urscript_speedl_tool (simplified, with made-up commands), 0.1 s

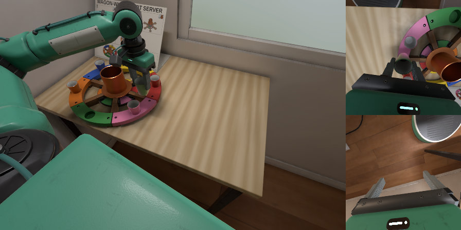R 548 349 -80, 0 100 0, -85 0 52, 110. L -113 367 450, 1 100 0, -85 0 53, 45. Base. Head 32 50. Camera 1317, 0 77 64, 100 0 0

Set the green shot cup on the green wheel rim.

right: speedl(in_tool([0.000, 0.000, 0.000, 0.00, 0.00, 0.00]), a=5)
right: rq_move(0)
left: speedl(in_tool([0.190, 0.190, 0.006, 0.00, 0.00, 0.00]), a=5)
left: rq_move(173)
set_base([0.000, 0.000, 0.00])
set_head([0.00, 0.00])
